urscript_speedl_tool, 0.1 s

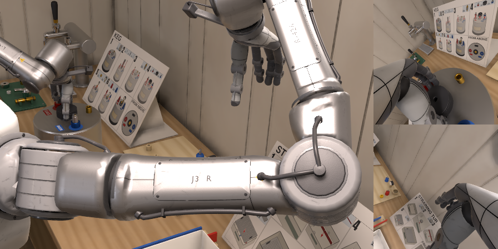R 131 442 969, 0 100 0, 58 0 82, 104, tips 9 -10 133, 25 112 135, 7 113 135, -11 113 131. L -328 751 1459, 2 100 0, 21 -1 -98, 65, tips 12 -10 134, 25 -92 136, 7 -92 135, -11 -43 71. Base. Camera 980, 1 48 88, 100 -3 0

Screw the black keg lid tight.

speedl(in_tool([-0.011, 0.003, 0.004, 0.00, 0.00, 0.00]), a=5) # right
rq_move(0) # right
set_thumb([0.000, 0.000, 0.000]) # right
set_index([0.000, 0.000, 0.000]) # right
set_middle([0.000, 0.000, 0.000]) # right
set_ring([0.000, 0.000, 0.000]) # right
speedl(in_tool([0.005, 0.008, -0.003, 0.01, 0.01, -0.23]), a=5) # left
rq_move(94) # left
set_thumb([0.000, 0.000, 0.000]) # left
set_index([0.000, 0.000, 0.000]) # left
set_middle([0.000, 0.000, 0.000]) # left
set_ring([0.000, 0.000, 0.000]) # left
set_base([0.000, 0.000, 0.00])
